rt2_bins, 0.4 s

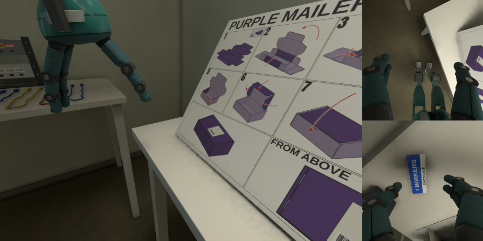R 579 -527 108, 0 -1 -100, -100 -1 0, 86, tips 0 -52 145, 12 51 147, -12 51 147. L 454 139 124, 10 -7 -99, 7 -99 8, 126, tips 0 75 146, 12 -74 147, -12 -74 147. Base. Head 0 24. Camera 192 0 197, 91 0 -41, 0 -100 0

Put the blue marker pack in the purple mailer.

0 139 139 78 128 128 132 102 128 132 128 128 124 128 128 125 128 128 128 128 128 128 128 0 128 128 128 128 128 128 128 128 128 128 128 128 128 128
